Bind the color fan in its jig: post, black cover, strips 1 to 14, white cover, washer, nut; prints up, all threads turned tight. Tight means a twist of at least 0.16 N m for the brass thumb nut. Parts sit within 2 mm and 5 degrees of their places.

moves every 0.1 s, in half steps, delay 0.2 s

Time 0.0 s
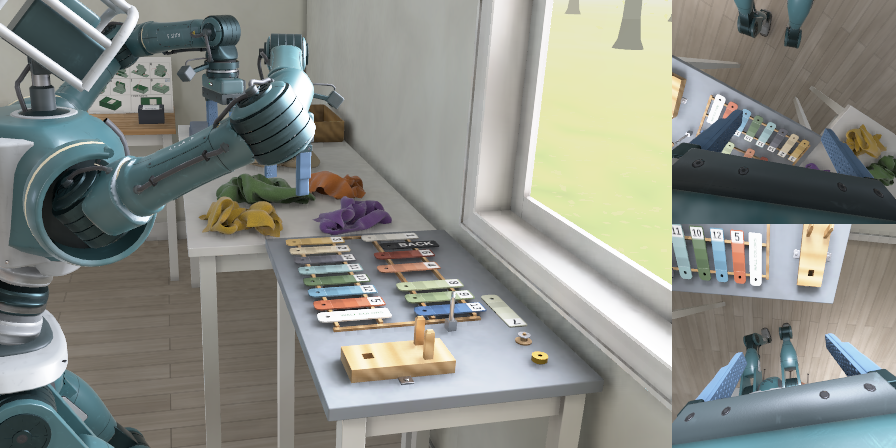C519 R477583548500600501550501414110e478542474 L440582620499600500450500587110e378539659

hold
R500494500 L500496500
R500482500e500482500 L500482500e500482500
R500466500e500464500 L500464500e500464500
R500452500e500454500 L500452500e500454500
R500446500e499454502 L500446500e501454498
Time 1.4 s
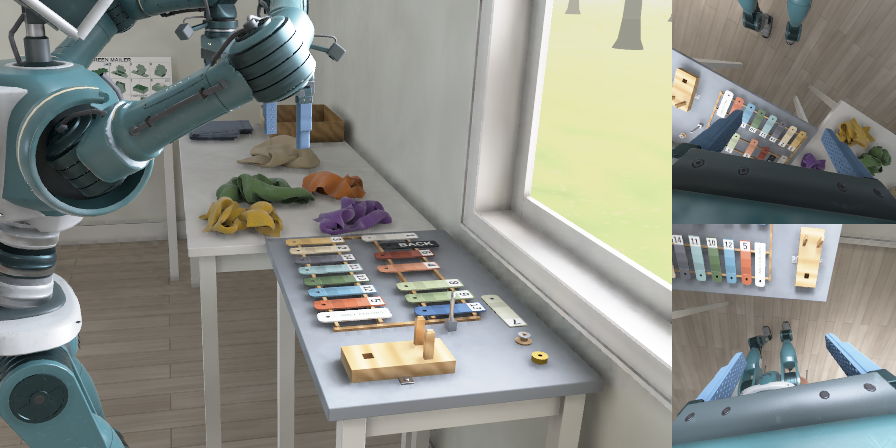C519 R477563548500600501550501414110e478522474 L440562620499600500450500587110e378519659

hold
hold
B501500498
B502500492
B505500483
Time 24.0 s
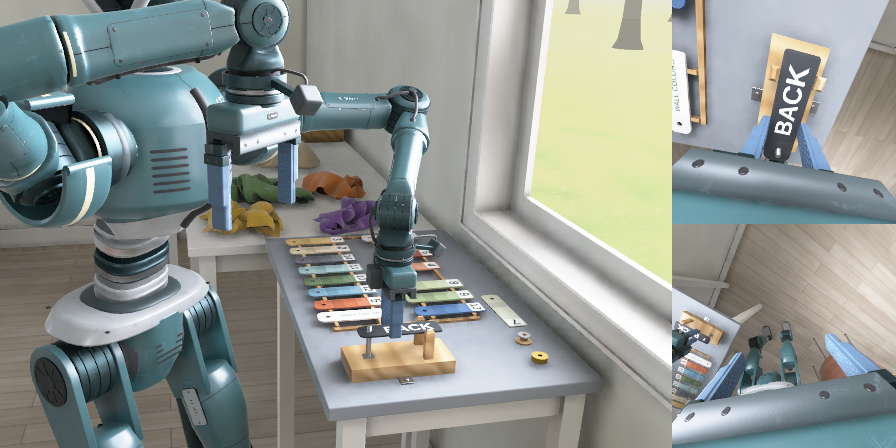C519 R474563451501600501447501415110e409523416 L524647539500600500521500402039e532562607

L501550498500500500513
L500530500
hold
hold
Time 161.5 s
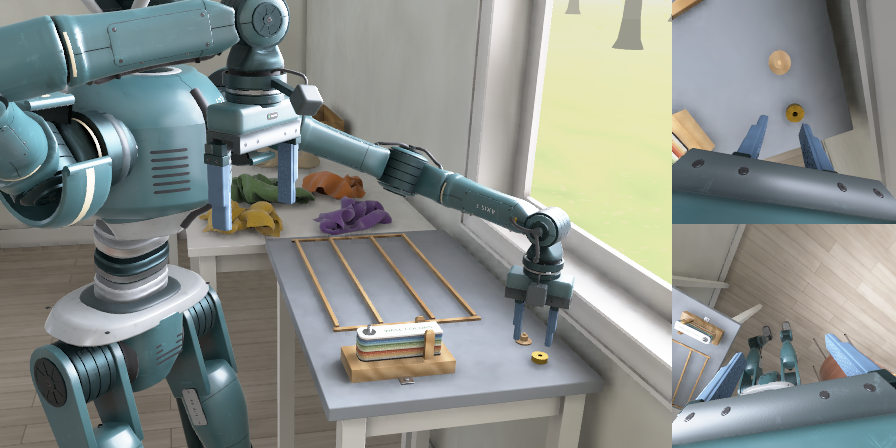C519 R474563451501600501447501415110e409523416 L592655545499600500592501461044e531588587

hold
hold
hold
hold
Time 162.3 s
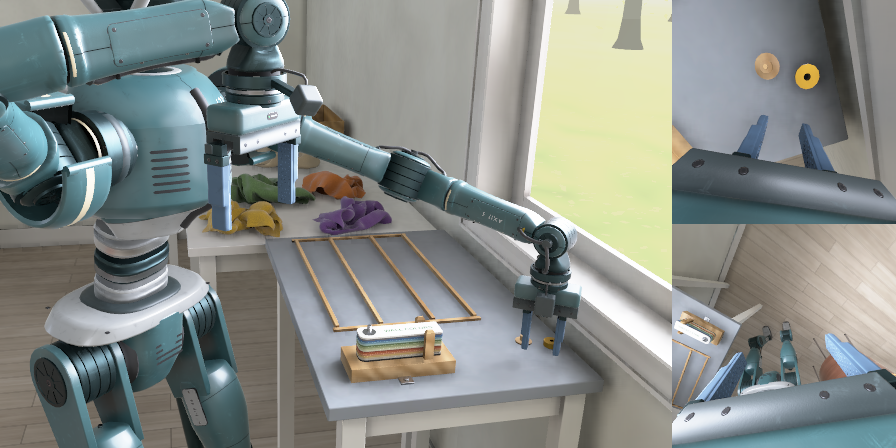C519 R474563451501600501447501415110e409523416 L593658545500600500592500461044e531588584

L502480501
L503456499
L501426498
L499406497
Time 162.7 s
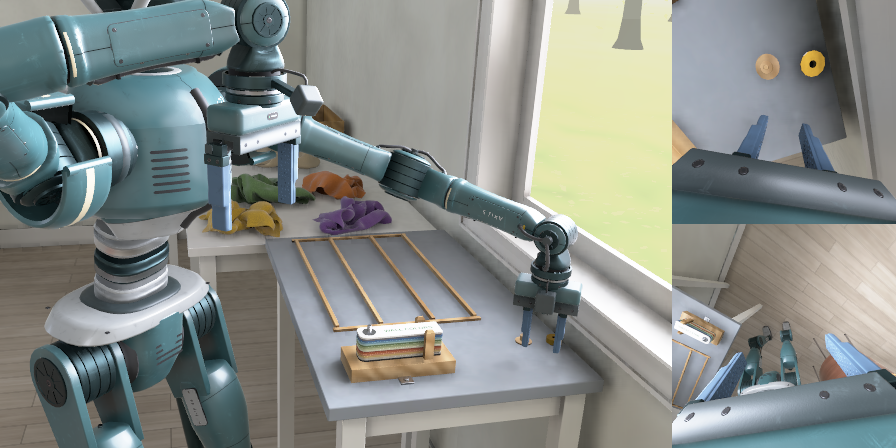C519 R474563451501600501447501415110e409523416 L594654545500600500592500461044e532587586

L500396500
L500400500
L500422500
L500446500
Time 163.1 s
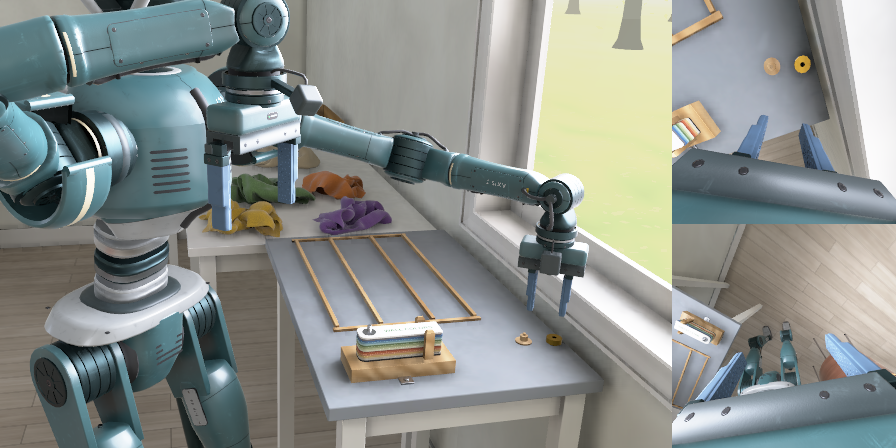C519 R474563451501600501447501415110e409523416 L594633545500600500592500461044e534579590

L500474500
hold
hold
hold
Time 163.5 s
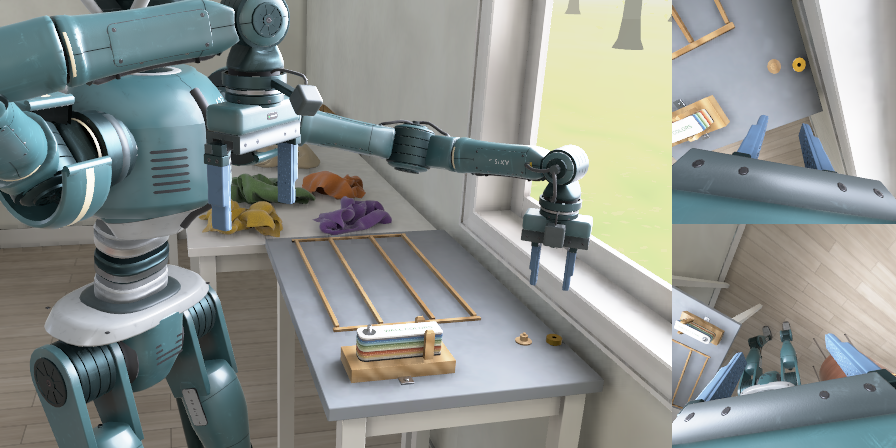C519 R474563451501600501447501415110e409523416 L594626545500600500592500461044e534576591

R500510500e500510500 L500510500e499508502
R500528500e500526500 L500526500e499526502
R500544500e500542500 L500542500e499542502
R500548500e500548500 L500550500e500548500
R500546500e500546500 L500548500e500546500
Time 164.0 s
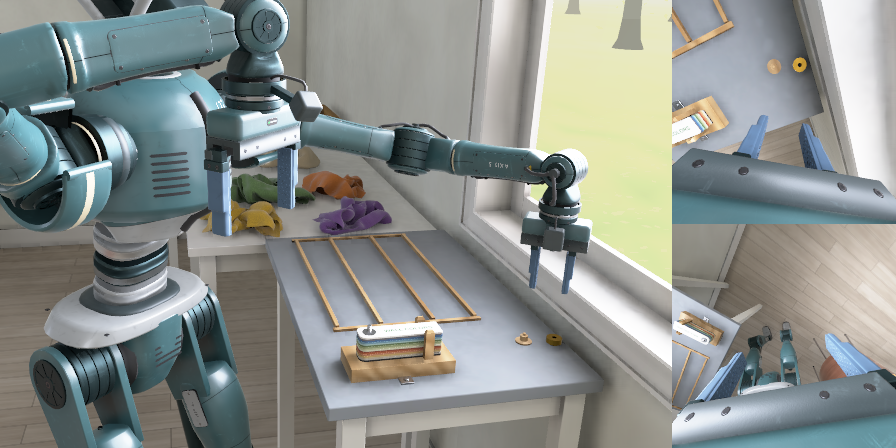C519 R474567451501600501447501415110e409528415 L593630545500600500592500461044e534581591

R500536500e500540500 L500538500e500540500
R500522500e500524500 L500520500e500524500
hold
R500500500
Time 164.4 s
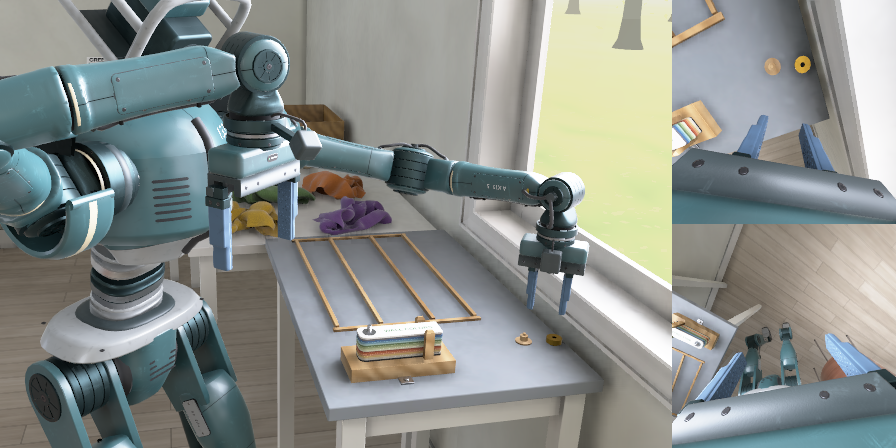C519 R474576451501600501447501415110e409536415 L593639545500600501592500461044e534589591

L500502500
hold
hold
L500500500 B499503500
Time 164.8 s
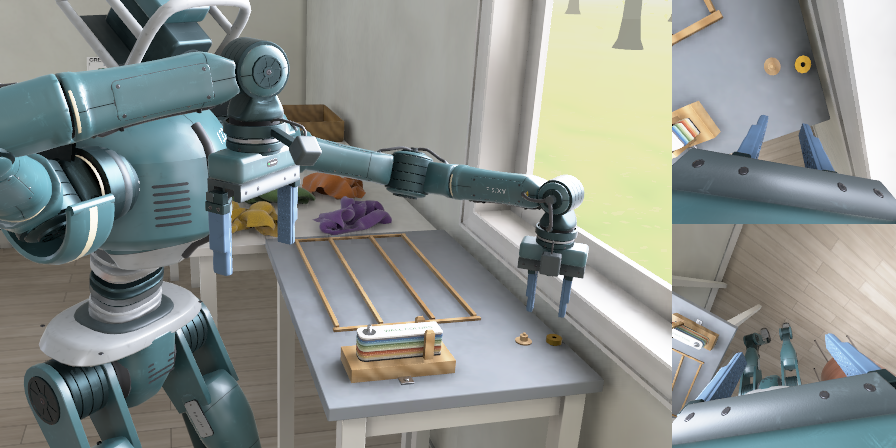C519 R474576451501600501447501415110e409536415 L594639545500600500592500461044e534589591

B499510500
B498518500
B497524500
B497525500
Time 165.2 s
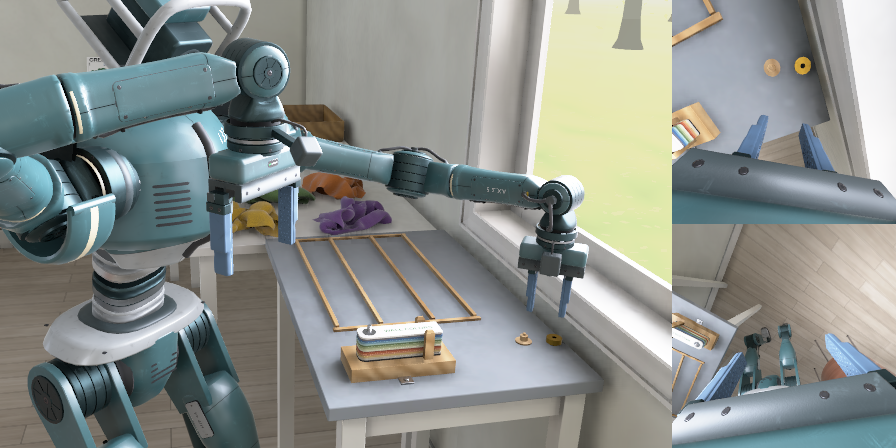C519 R475576453501600501447501415110e411536419 L594639547500600501592500461044e536589594

B497520500
B498512500
hold
hold
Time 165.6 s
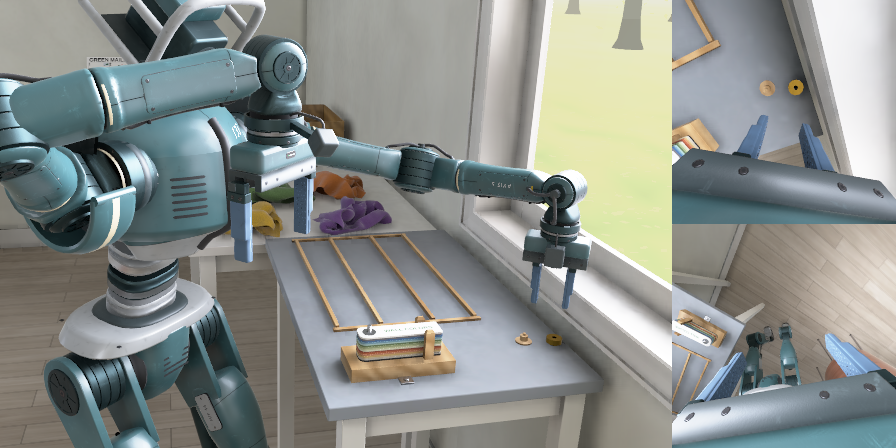C519 R479576462501600500447501415110e415536427 L599639557500600500592500461044e539589602

hold
hold
hold
L494508503505510498500
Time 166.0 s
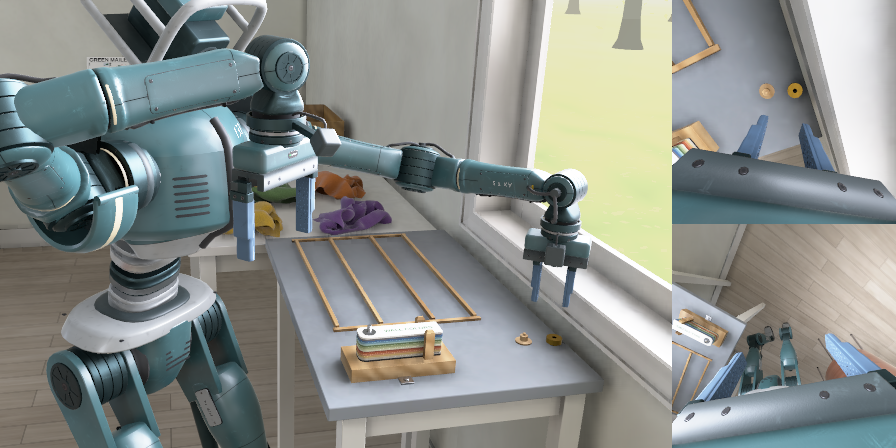C519 R479576462501600501447501415110e414536427 L599639556500600501592500461044e539589602

L488516505510522494500
L487520507514530492500
L491518508515532490500
L493516508515534490500
